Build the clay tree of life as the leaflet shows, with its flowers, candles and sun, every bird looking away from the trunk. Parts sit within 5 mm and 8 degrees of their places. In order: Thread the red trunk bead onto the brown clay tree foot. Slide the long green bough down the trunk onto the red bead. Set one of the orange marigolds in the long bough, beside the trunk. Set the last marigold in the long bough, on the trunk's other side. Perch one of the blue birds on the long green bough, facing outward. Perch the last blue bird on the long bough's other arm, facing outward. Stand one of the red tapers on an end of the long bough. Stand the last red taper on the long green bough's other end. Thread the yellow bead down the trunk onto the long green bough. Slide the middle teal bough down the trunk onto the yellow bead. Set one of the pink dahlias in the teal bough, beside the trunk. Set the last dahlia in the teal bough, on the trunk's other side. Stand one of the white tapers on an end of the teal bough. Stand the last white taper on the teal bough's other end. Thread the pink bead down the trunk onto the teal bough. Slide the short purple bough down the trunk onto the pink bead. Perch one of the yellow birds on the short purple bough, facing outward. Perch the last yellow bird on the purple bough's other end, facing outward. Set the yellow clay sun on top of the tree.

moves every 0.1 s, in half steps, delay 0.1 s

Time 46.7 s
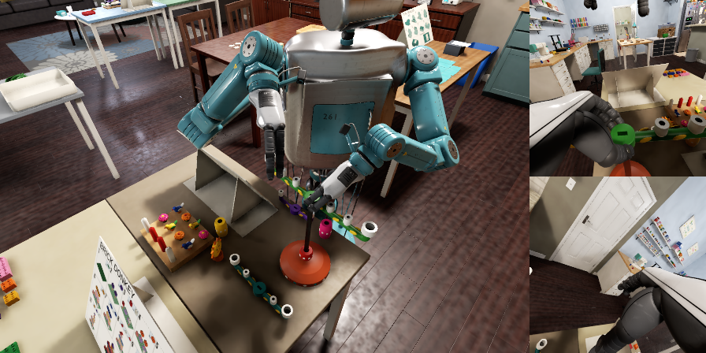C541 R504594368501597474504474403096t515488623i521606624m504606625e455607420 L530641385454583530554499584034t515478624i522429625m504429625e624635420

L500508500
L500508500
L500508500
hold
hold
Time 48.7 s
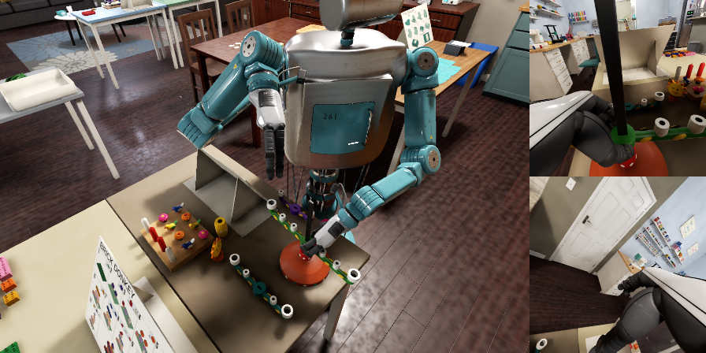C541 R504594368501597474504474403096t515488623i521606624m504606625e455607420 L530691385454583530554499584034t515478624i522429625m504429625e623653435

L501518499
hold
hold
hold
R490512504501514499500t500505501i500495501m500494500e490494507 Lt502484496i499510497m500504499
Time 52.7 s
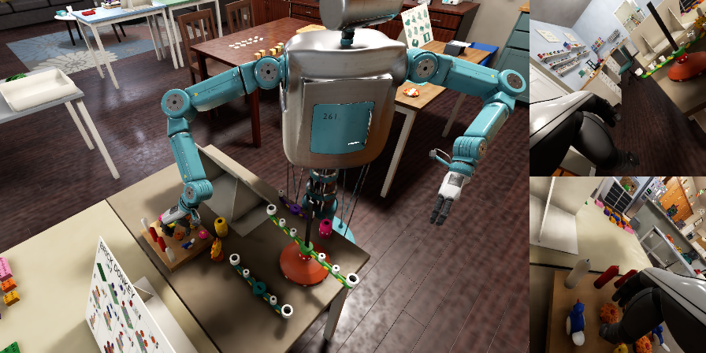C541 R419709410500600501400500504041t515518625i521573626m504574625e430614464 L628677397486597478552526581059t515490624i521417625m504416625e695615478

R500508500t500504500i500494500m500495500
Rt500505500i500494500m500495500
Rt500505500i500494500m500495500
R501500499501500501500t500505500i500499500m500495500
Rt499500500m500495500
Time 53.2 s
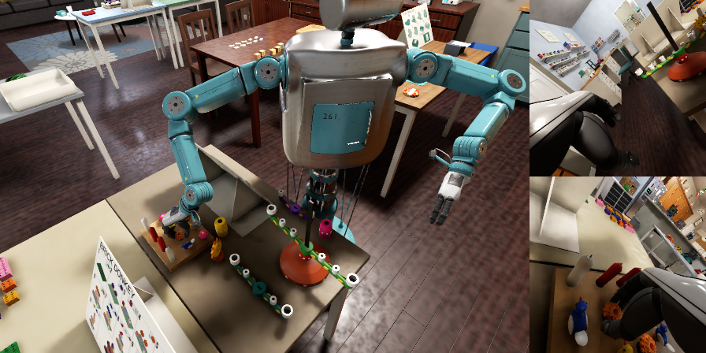C541 R419710410499600501400499504028t515524625i521566626m504567626e431616463 L628677397486597478552526581059t515490624i521417625m504416625e695615478

Rt500504499i500494498m500499499
Rt500508498i500491498m500498499
Rt501509498
Rt500506499i499495499m500499499
hold
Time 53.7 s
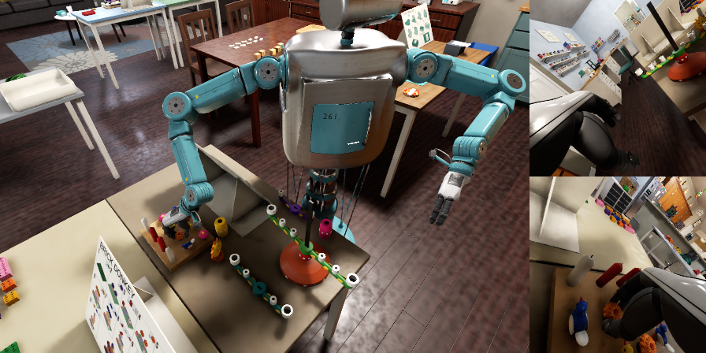C541 R419710410499600501400499504026t515525624i522565626m504566626e431616463 L628677397486597478552526581059t515490624i521417625m504416625e695615478

Ri499494499m500498499
Rt501506499
R501496501
R506470500t501507498i500493498
R517442497t501508498
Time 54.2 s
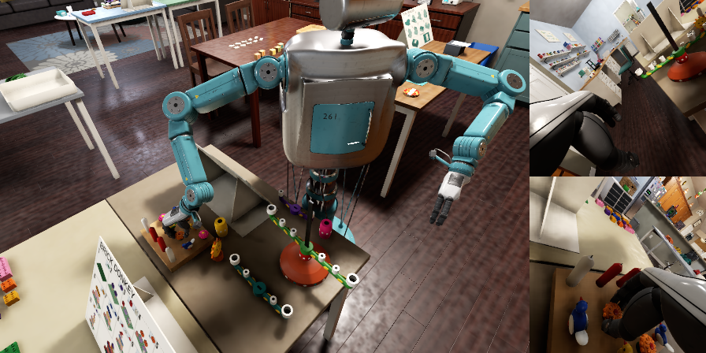C541 R419709410499600501400499504027t515525625i521566626m504566625e431616463 L628677397486597478552526581059t515490624i521417625m504416625e695615478

R548422489500500503500i500492498m500497499
R578416485503498506500
R588424481504482504500
R585436481504462504500
R578448482503448503500
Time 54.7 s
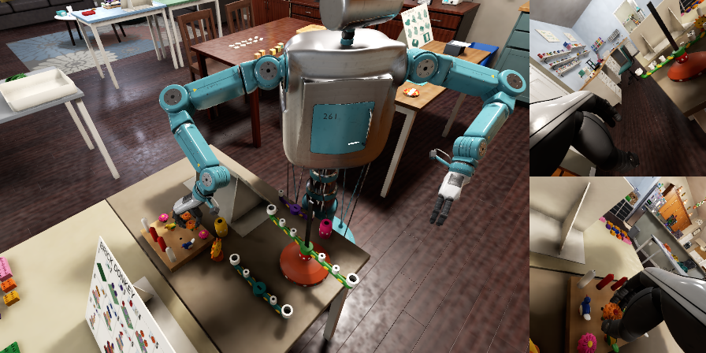C541 R433691407496600502400496498026t515524624i521565626m504566625e430611463 L628677397486597478552526581059t515490624i521417625m504416625e695615478

R571458484503438503500
R567466485503434503500
R567470488501432501500
R567472488500430500500
R564474488500428500500
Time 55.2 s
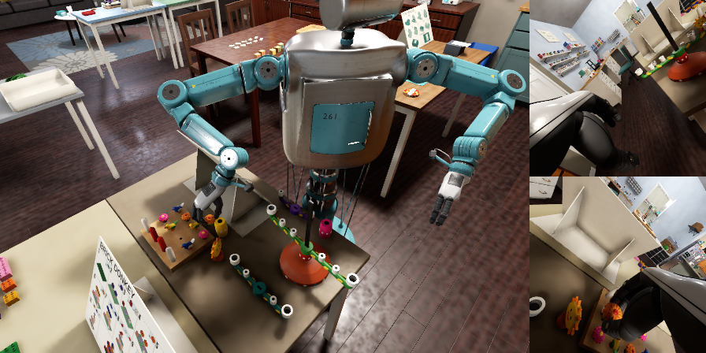C541 R452680402492600501416494446026t515524624i522565626m504566625e429608464 L628677397486597478552526581059t515490624i521417625m504416625e695615478

R562480489501428499500
R561482491501428499500
R562484492500428497500
R562486492500426497500
R562490492501426499500
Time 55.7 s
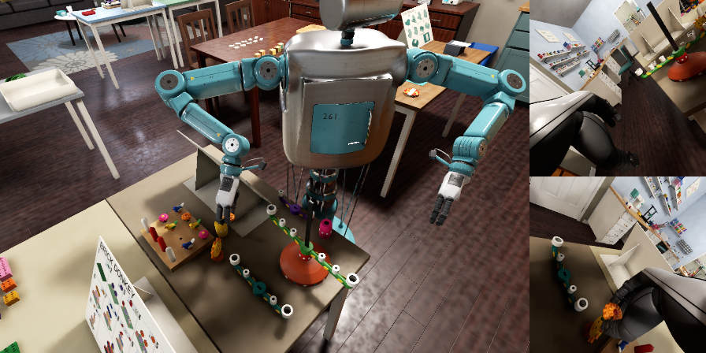C541 R470674399493600496474495404026t515524624i522565626m504566625e427601468 L628677397486597478552526581059t515490624i521417625m504416625e695615478

R562492492503428497500
R562494492503428497500
R564496494503428497500
R562498495503428497500
R564500496503428497500
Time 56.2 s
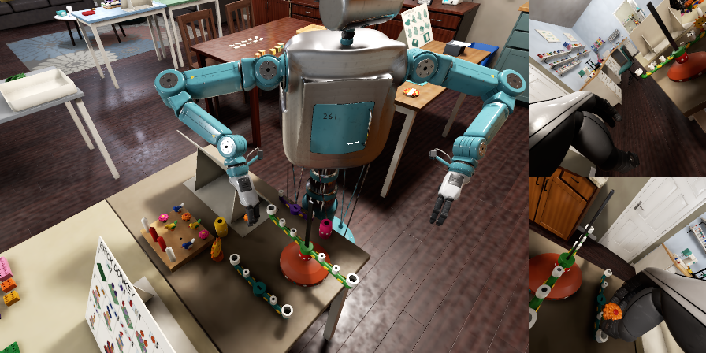C541 R485673397497600496533497406026t515524624i522565626m504566625e427601468 L628677397486597478552526581059t515490624i521417625m504416625e695615478

R565504498501428499500e512528461
R568506498503426500500
R566508499504428501500
R568514503504428501500
R568518506504430501500
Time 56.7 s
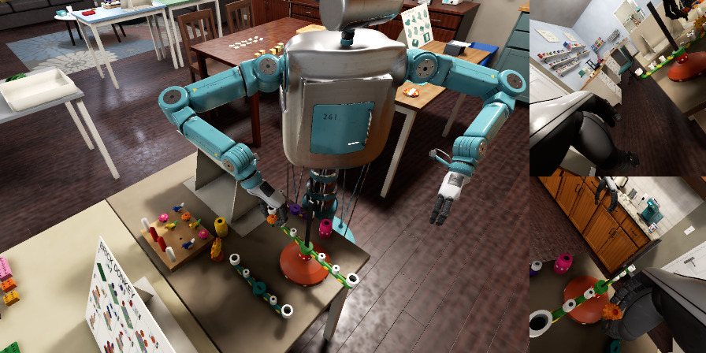C541 R505674397500600498587499451026t515524624i522565626m504566625e431610457 L628677397486597478552526581059t515490624i521417625m504416625e695615478

R568520506504436501500
R557524506501456501500
R544526505501478501500
R524518504500492500500
R508506503500498500500
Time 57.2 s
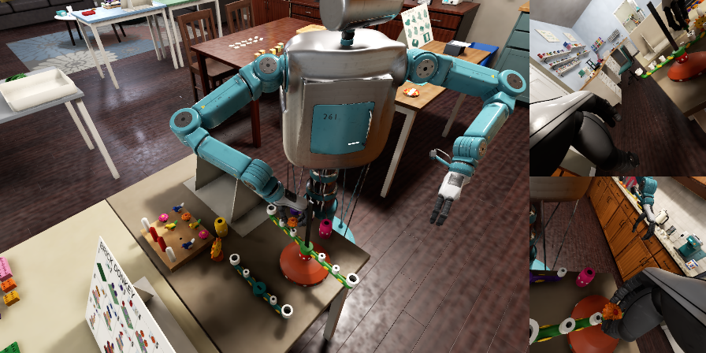C541 R519679398499600501599501489026t515524624i522565626m504566625e441620442 L628677397486597478552526581059t515490624i521417625m504416625e695615478

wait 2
R500500500
R500502500
R499502501
R499506501501500501500
R499508501
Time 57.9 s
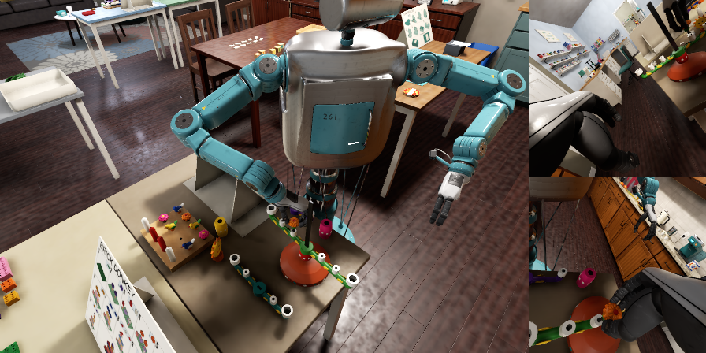C541 R520681398499600501599501490026t515524624i522565626m504566625e441621442 L628677397486597478552526581059t515490624i521417625m504416625e695615478

R500508500503500500500
R500508500
R500510500500500500500
R500510500
R500508500
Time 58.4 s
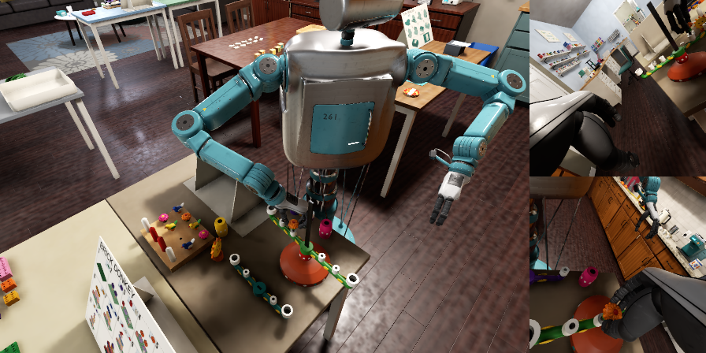C541 R519683398499600502599501490026t515524624i522565626m504566625e442622442 L628677397486597478552526581059t515490624i521417625m504416625e695615478

R500508500
R500510500
R500510500
R500510500
R500510500
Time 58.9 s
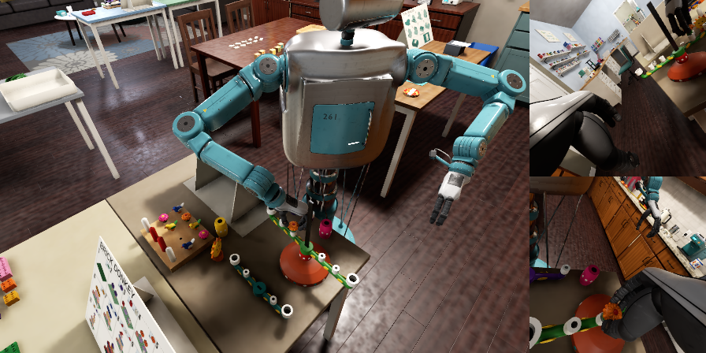C541 R520686398499600502599501490026t515524624i522565626m504566625e442623442 L628677397486597478552526581059t515490624i521417625m504416625e695615478

hold
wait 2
Rt501504499i499496499m500499500
R500498500t501500500i500499500m500499500
R500496500t500499500i500501500m500501500
R500494500t500499500i500502500m500502500
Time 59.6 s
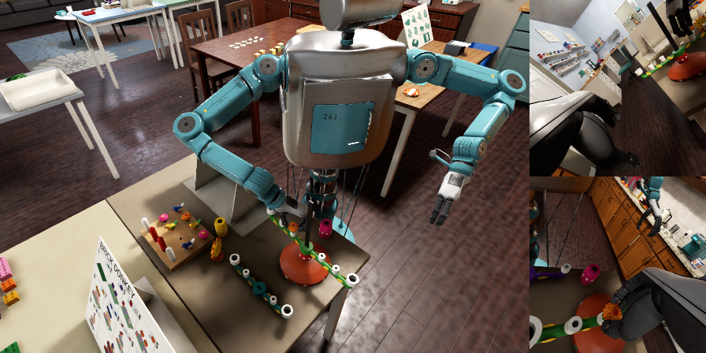C541 R520687398499600502599501490027t515524624i521565626m504566625e442624442 L628677397486597478552526581059t515490624i521417625m504416625e695615478

R500482500t500498500i500502500m500503500
R496466501t500497500i500503500m500503500
R476448504t500492500i500511499m500509500
R452434508499500501500t500490500i500514499m500512500
R425424515497500500500t500493500
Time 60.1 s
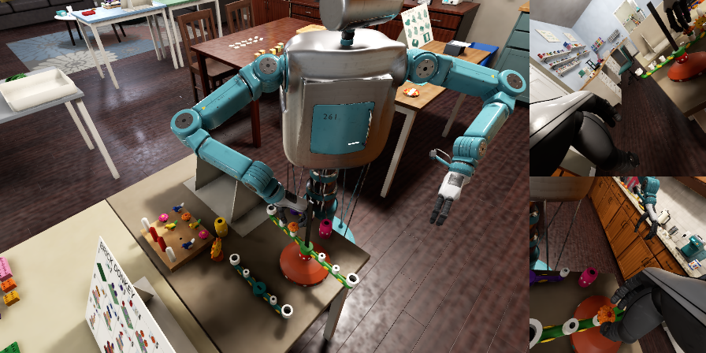C541 R519681399499600502599501490034t515520624i521569626m504569625e440620443 L628677397486597478552526581059t515490624i521417625m504416625e695615478

R408422520497500500500t500497500i500505500
R398428525497496500500i500501500
R392436527497492500500
R387448530497490500500
R382460531499490501500
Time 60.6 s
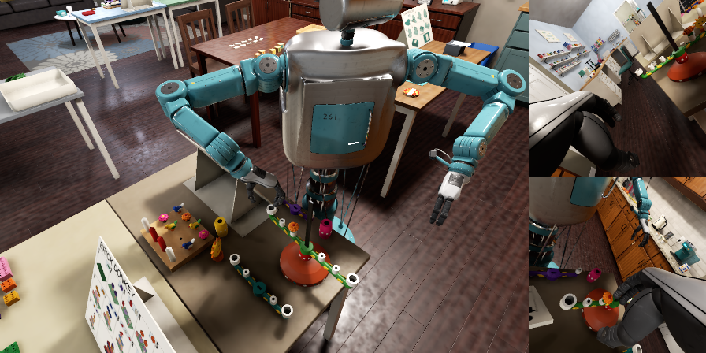C541 R494660404499600498600501492054t515512624i521581625m504580625e429603461 L628677397486597478552526581059t515490624i521417625m504416625e695615478

R378476536500488500500
R377494537500486500500
R378512538500484500500
R379528540503484500500
R386546541503486500500e500498514
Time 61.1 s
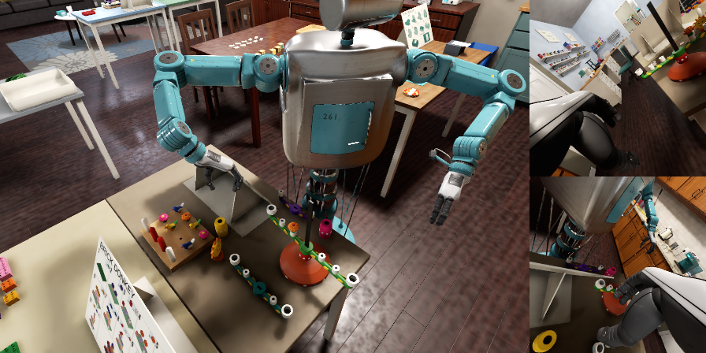C541 R462655414500600496600500504054t515512624i521581625m504580625e426589478 L628677397486597478552526581059t515490624i521417625m504416625e695615478

R394562540503486500500
R401576539504486501500
R409586539504488501500
R418596536504488501500
R426602533503490503500
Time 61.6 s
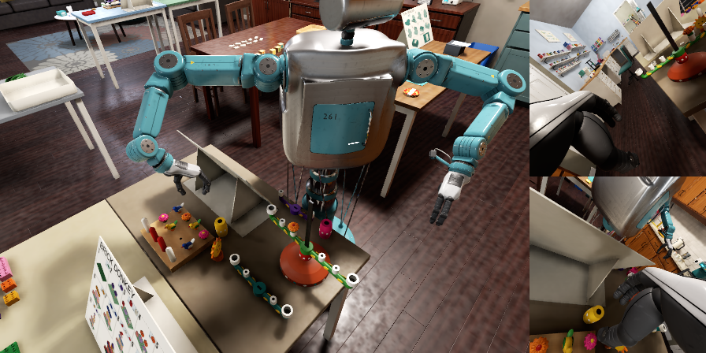C541 R435672425502600498599499516054t515512624i521581625m504580625e426591478 L628677397486597478552526581059t515490624i521417625m504416625e695615478

R440604528503492503500
R453598524
R472580514503498503500
R486560508
R496532504
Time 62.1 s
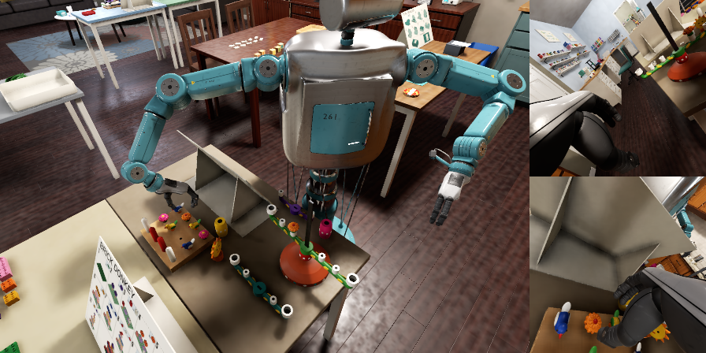C541 R421696432501600500598499521054t515512624i521581625m504580625e428605467 L628677397486597478552526581059t515490624i521417625m504416625e695615478

R499512501
hold
hold
R501514499t500503500i500497500m500497500
R500530497t500506500i500495500m500495500
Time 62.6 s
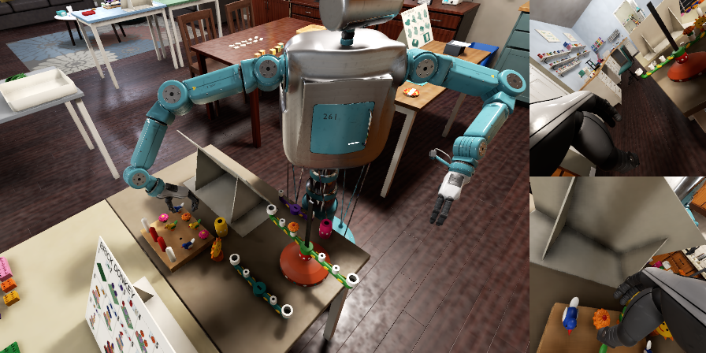C541 R420700432500600500598500521054t515512624i521581625m504580625e428607466 L628677397486597478552526581059t515490624i521417625m504416625e695615478

R500540497i500495500
R500540497t500505500i500495500m500495500
R500530500t500504500i500495500m500495500
R500518500t500504500i500495500m500495500
R500508500t500504500i500495500m500495500
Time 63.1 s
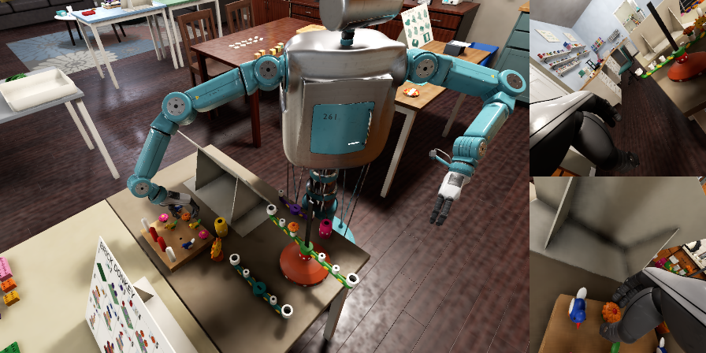C541 R420709432501600500598499521040t516519624i521574625m504573625e431615462 L628677397486597478552526581059t515490624i521417625m504416625e695615478

Rt500504500i500495500m500495500
Rt499504500i500495500m500495500
Rt499504500i500495500m500495500
Rt500505500i499500500m500498500
Rt500503499i500498499
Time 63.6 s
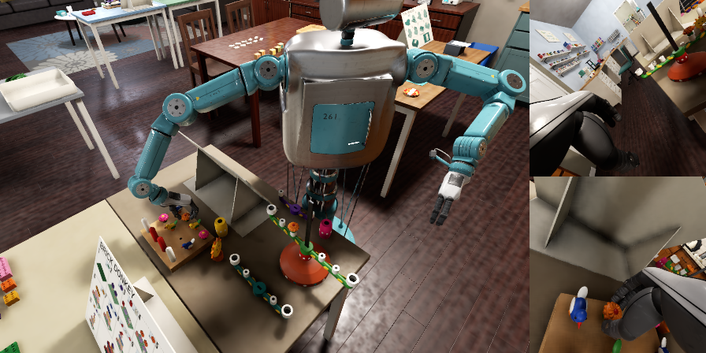C541 R420710432500600500598499521028t515524625i521567626m504566625e431616461 L628677397486597478552526581059t515490624i521417625m504416625e695615478

Rt501507498i500496499m500498499
Rt501507498i500494499
Rt501508499m501496499
Ri499494499
hold
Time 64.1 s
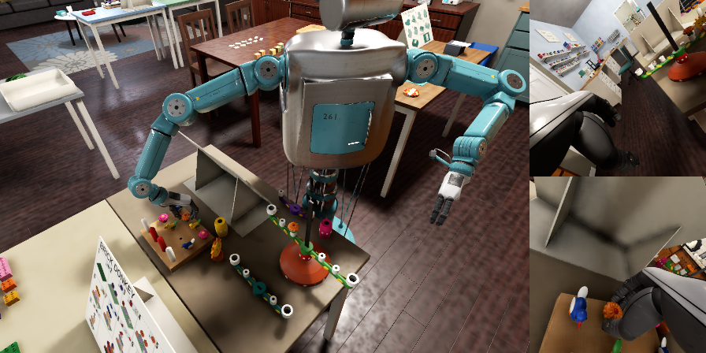C541 R420710432500600500598500521026t515525624i521567626m504566625e431616461 L628677397486597478552526581059t515490624i521417625m504416625e695615478

hold
R501470499
R506436494
R521408479499500499500
R540398461
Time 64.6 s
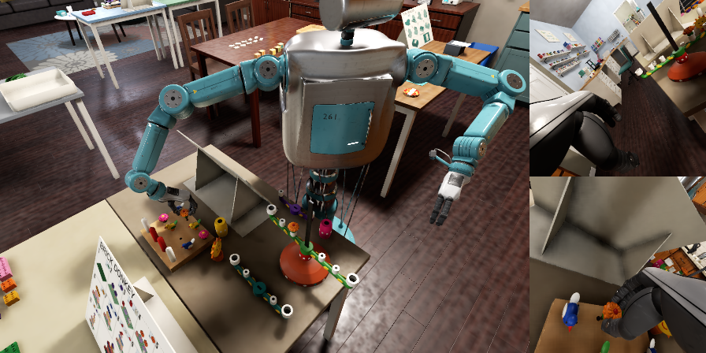C541 R421701431500600500598500521026t516525625i521566626m504566626e429610464 L628677397486597478552526581059t515490624i521417625m504416625e695615478

R557398447499500496500
R568404441497500494500
R576412440497500494500
R581416440497502494500
R587420440499502493500
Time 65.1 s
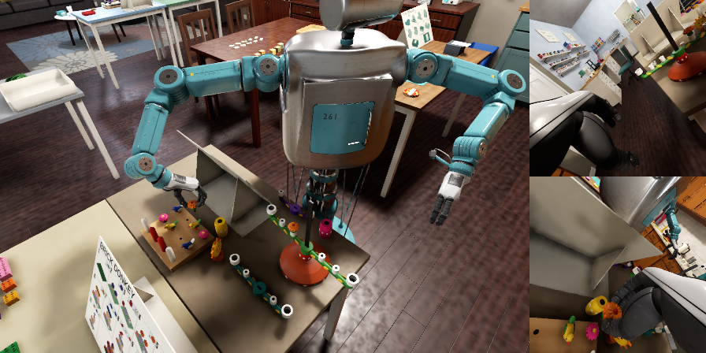C541 R436678418503600498598498522026t516525625i521566626m504566626e427599470 L628677397486597478552526581059t515490624i521417625m504416625e695615478

R588422441499502493500
R592424443497502494500
R594426444497502494500
R597428447497502494500e509508458
R598428449
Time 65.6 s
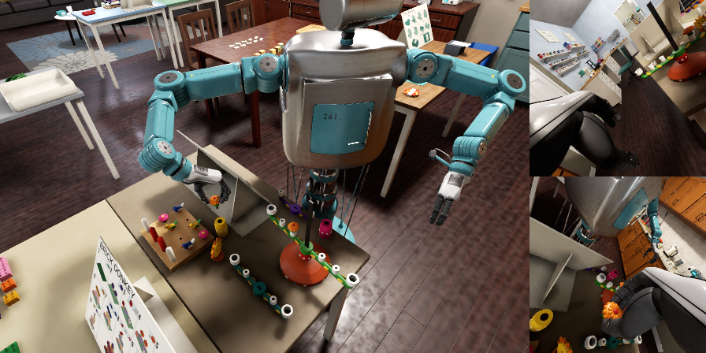C541 R459657402507600496598494520026t516525625i521566626m504566626e428600464 L628677397486597478552526581059t515490624i521417625m504416625e695615478

R602430450499502496500
R605434453499502496500
R606436454
R609438457499502499500
R614444459t499508498i500495499m500497499e546494418
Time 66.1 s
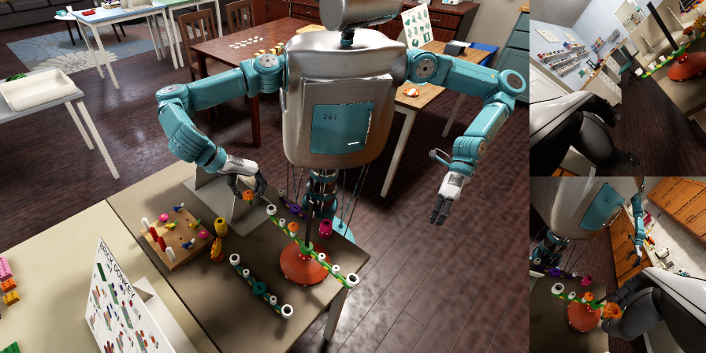C541 R489637388509599495598492519026t516525625i521566626m504566626e433602448 L628677397487597478552526581059t515490624i521417625m504416625e695615478

R615450460500502500500
R621460463500502503500
R623476466501502504500
R620510471503502506500
R612546477504502507500e571506441
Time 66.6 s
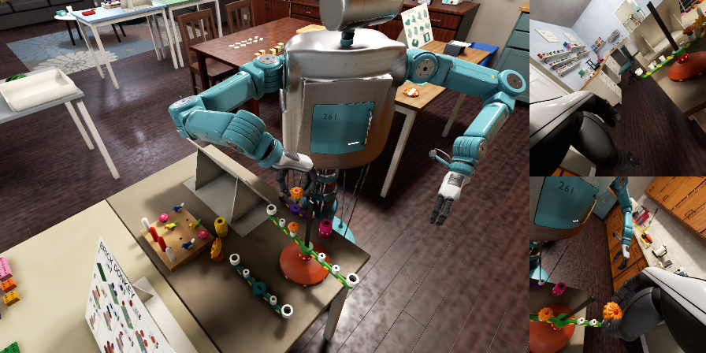C541 R518627378507600496598494518026t515525625i521566626m504566626e449601425 L628677397487597478552526581059t515490624i521417625m504416625e695615478

R585584484504502507500e556524462
R555610491503502506500
R531628497501500504500
R518634499
R508632500499500501500t501508498
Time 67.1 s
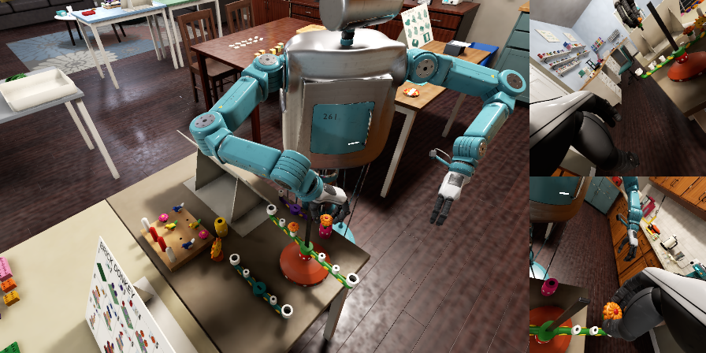C541 R538653375500600500599500517026t515525624i521566626m504566626e463609416 L628677397487597478552526581059t515490624i521417625m504416625e695615478

R503624500e513548507
R500602500
R500572500500500500500
R500538500
R500512500
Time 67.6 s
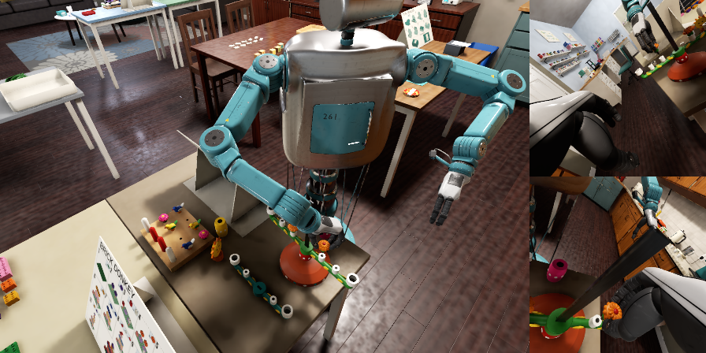C541 R539679374500600500599500517026t515525624i521566626m504566626e467621417 L628677397486597478552526581059t515490624i521417625m504416625e695615478

hold
R499500501
hold
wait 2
R500502500
R500504500
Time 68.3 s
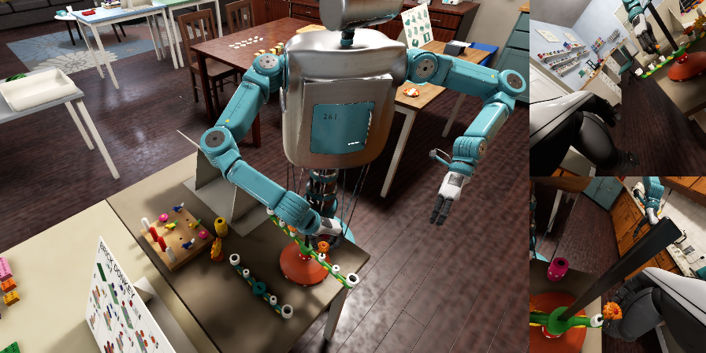C541 R539680374500600500599500516026t515525624i521566626m504566626e467622417 L628677397486597478552526581059t515490624i521417625m504416625e695615478

R501508499
R501510499
R500510500
R500510500t502508499
R500510500
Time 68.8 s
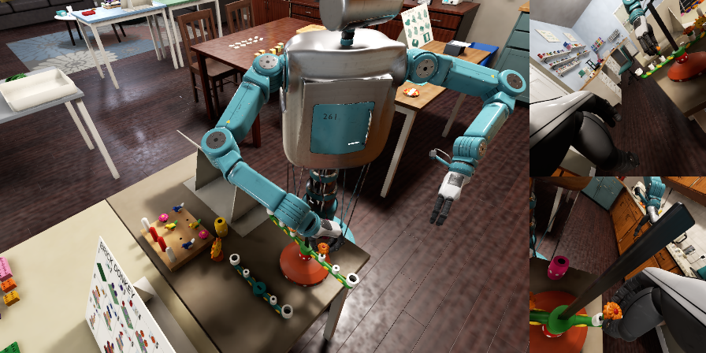C541 R539682374500600500599500516026t515525624i521566626m504566626e467623418 L628677397486597478552526581059t515490624i521417625m504416625e695615478

R500510500
R500510500
R501510501
R501508501
R500508500
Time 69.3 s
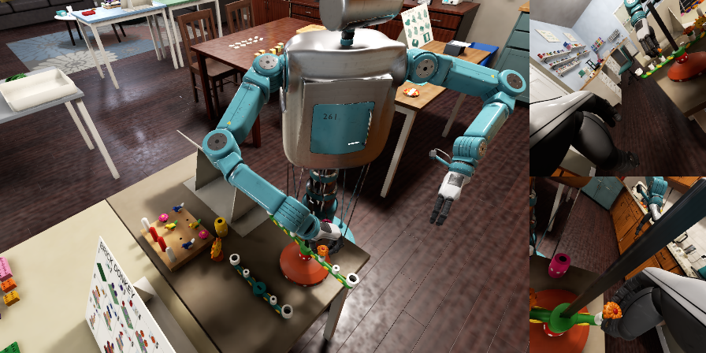C541 R539685374500600500599500516026t516525625i521566626m504566626e468624418 L628677397486597478552526581059t515490624i521417625m504416625e695615478

R499510499
R500508500
hold
hold
hold
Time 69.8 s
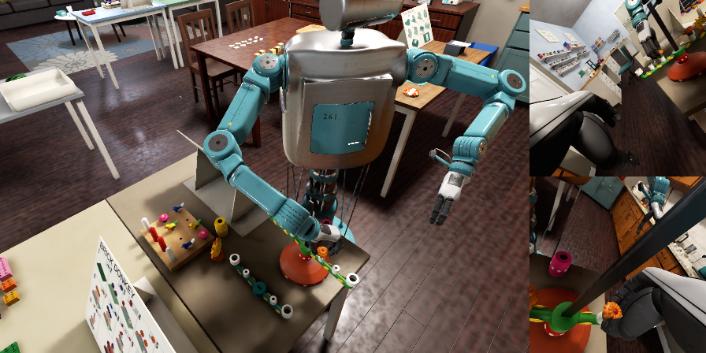C541 R539687374500600500599500516026t516525625i521566626m504565626e468625418 L628677397486597478552526581059t515490624i521417625m504416625e695615478

Rt500504499i500497499m500499499
R500498500t501500500i500499500m500499500
Rt500499500i500501500m500501500
R500494500t500499500i500502500m500502500
R500480500t500498500i500503500m500503500
R499462499t500497500i500503500m500503500
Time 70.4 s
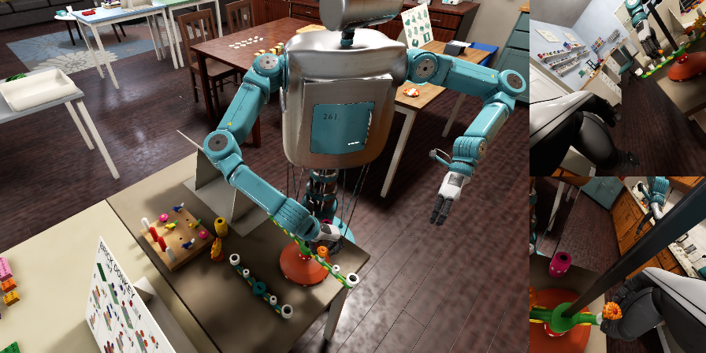C541 R539686374500600500599500516030t516523625i521568626m504567626e468625418 L628677397486597478552526581059t515490624i521417625m504416625e695615478

R490438498t499493500i500508500m500509500
R480418500503500500500t499491500i500510500m500511500
R465398498501502499500e463448502
R452388500501504499500t500497500
R439386501501510499500
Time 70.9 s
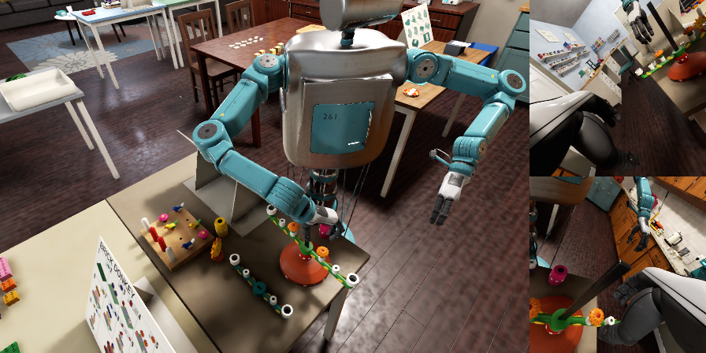C541 R533665374500600500599500515050t515514625i521579626m504579626e463617418 L628677397486597478552526581059t515490624i521417625m504416625e695615478

R431390501500516500500
R424398499500520500500
R418408502501524501500
R409422505501528501500e444458549
R401438508500532503500e443462559
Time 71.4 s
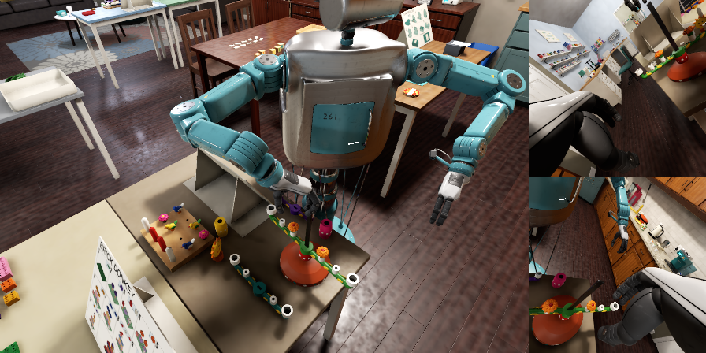C541 R516640375500600500600500501051t516514625i521580626m504580626e449605426 L628677397486597478552526581059t515490624i521417625m504416625e695615478

R391462512501536504500
R388488515501536504500
R391518517501536507500
R394540520501536507500
R399558523503532506500
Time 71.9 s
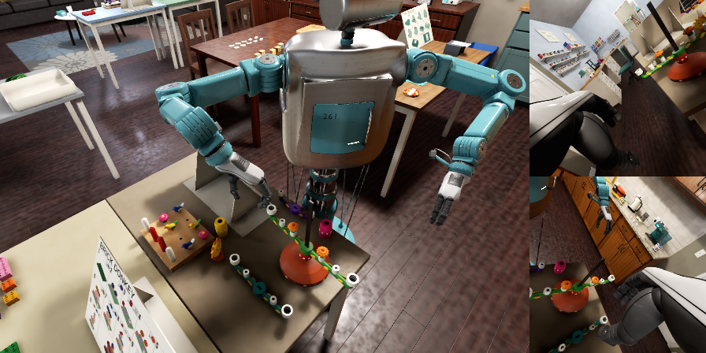C541 R488633378497600500595503469051t516514625i521580626m504580626e435599444 L628677397486597478552526581059t515490624i521417625m504416625e695615478

R405572526503530506500
R411582526504526507500
R416586526504524507500
R419592526503522506500
R423596528503522506500
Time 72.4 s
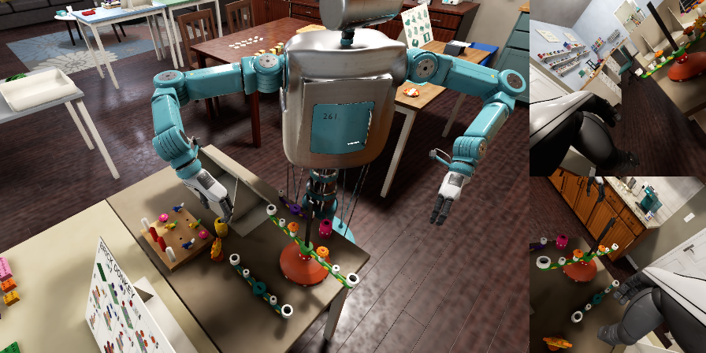C541 R461654386492600506582510444051t516514625i521580626m504580626e428598462 L628677397486597478552526581059t515490624i521417625m504416625e695615478

R425598529504520504500
R426600528504518504500
R426602528504516504500
R430602529503516506500
R435596528501510504500
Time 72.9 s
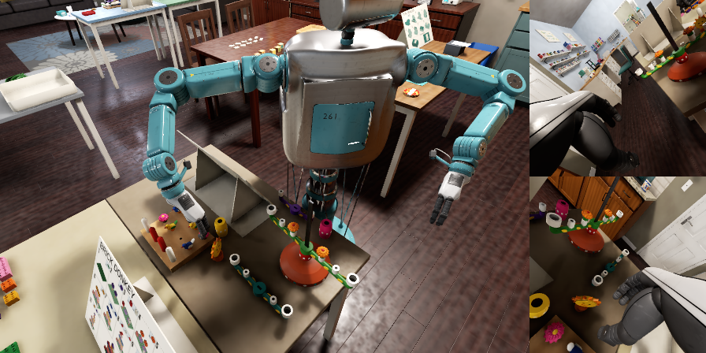C541 R443678393490599511572514432051t516514625i521580626m504580626e427599468 L628677397486597478552526581059t515490624i521417625m504416625e695615478

R442588526503506503500
R453570521
R469548514
R484524507
R494508503
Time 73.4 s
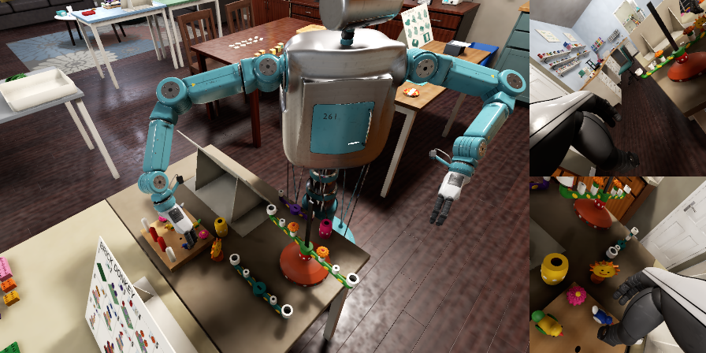C541 R429698399489599513568517428051t516514625i521580626m504580626e428605465 L628677397486597478552526581059t515490624i521417625m504416625e695615478

hold
hold
R501518499t500507500i500494500m500494500
R501536499
R503546500499500501500i500494500m500494500e507520479
R501544501t499505500i500493500m500494500
